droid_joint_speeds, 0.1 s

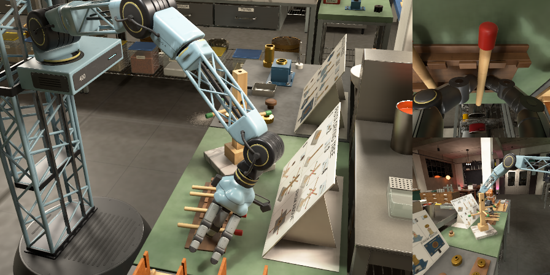R joints 23 70 1 62 -20 72 71, 721 -367 34, -46 -13 -88, 13 -99 8, 8, tips 0 -17 176, 30 124 158, 0 15 179, -30 124 157. Torso joints 586. Camera 1030 -1271 872, -29 81 -50, 95 32 -2

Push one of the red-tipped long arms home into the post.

[0.00, -0.08, -0.01, 0.07, 0.01, 0.01, 0.00, 1.00, 0.000, 0.084, -0.038, 0.000, -0.042, 0.029, 0.000, -0.132, -0.065, 0.000, -0.045, 0.033, 0.001]
